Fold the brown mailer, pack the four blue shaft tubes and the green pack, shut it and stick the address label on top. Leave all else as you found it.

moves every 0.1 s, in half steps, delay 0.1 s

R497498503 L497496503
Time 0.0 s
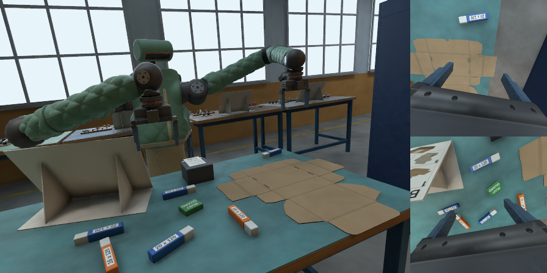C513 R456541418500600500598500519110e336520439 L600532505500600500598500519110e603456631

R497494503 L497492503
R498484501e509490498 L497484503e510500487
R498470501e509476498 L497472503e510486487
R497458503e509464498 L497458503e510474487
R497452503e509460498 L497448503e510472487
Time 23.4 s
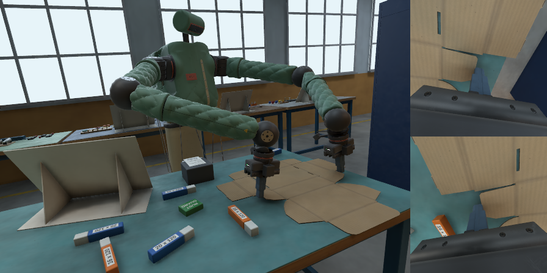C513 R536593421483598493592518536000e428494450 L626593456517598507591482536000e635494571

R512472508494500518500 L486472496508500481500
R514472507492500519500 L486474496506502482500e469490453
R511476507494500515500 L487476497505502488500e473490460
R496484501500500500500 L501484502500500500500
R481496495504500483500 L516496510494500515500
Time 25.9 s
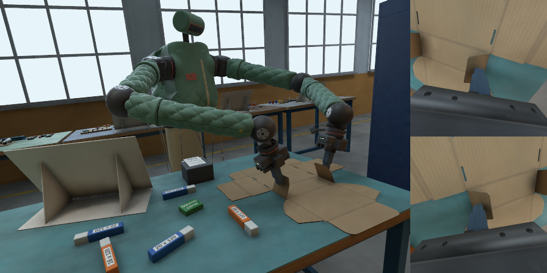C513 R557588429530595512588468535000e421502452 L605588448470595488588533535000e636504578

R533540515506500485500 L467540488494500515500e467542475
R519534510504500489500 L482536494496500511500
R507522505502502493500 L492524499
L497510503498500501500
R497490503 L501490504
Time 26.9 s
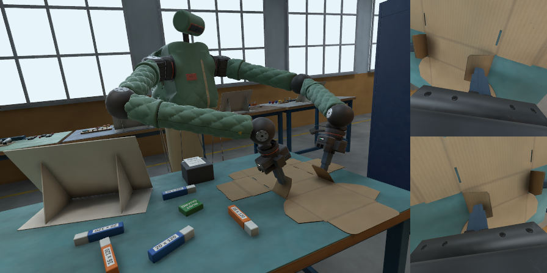C513 R557586429532594512587465534000e420503452 L605586447469594487588534534000e636505578

R428472476492500525500 L569472531511500476500
R428474479490500526500 L568474532511500476500e504464489
R416484499492498522500 L563484557509500480500e517470514
R401496524494500518500 L557496585506500485500e530484546
R391500538494500515500 L552502602504500486500e535492565
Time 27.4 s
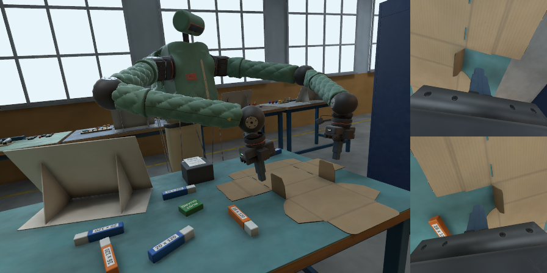C513 R537581425513599505592486536000e412493450 L623581459488599495592513536000e642494583

R394498541495500512500 L552500602504500486500e531492563
R392502539496500514500 L555502602505500488500e528492562
R395510537496500514500 L551508597507500489500e523494556
R414528531 L542528582505500493500
R432544527499500506500 L532544567503500495500
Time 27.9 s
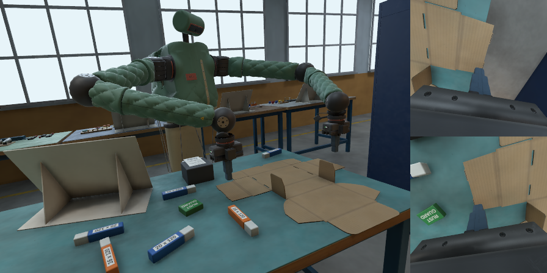C513 R509582435502600500593498536000e390489453 L636582484499600499593501537000e652489604

R463534518 L516534539
R488512507 L506510513
L500500503
hold
hold
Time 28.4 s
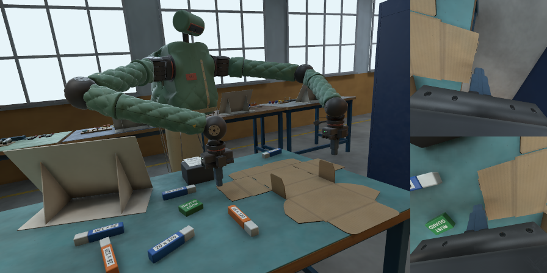C513 R502588437500600500593500536000e384491455 L639589491500600500593500537000e654491611

hold
L498494504
R497496503
hold
R498496501
hold
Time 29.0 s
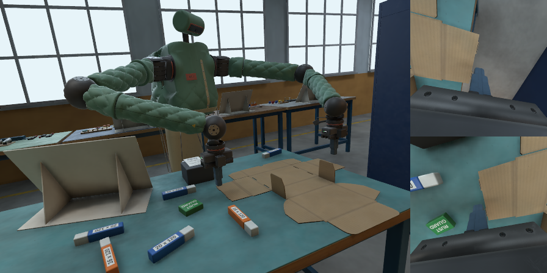C513 R502588438500600500593500536000e383491455 L639588491500600500593500537000e654491611

hold
R498528504e520514496 L497528505
R497556505e526524497 L496556508
R497554505 L498554507
R500532503 L498530501
R501510502 L497512500
